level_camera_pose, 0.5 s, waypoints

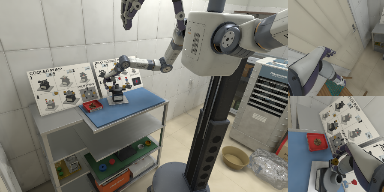R -220 536 1128, 0 100 1, -100 -1 10, 24, tips 15 25 125, 23 64 125, 6 64 126, -10 40 66, -21 39 60. L 25 29 379, 0 100 0, 98 0 22, 96, tips 15 12 123, 21 -106 124, 4 -106 125, -13 -107 122, -28 -104 102. Camera 676, 3 47 88, 100 -6 0
R445634532500600501400499510024t500500500i500500500m500500500r500500500l500500500 L506507345500600500598500522096t500500500i500500500m500500500r500500500l500500500

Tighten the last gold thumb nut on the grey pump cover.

R444634532500600500456500590003t502523494i499491497m500491496r500501495l501500495 L506507344500600500598500522096
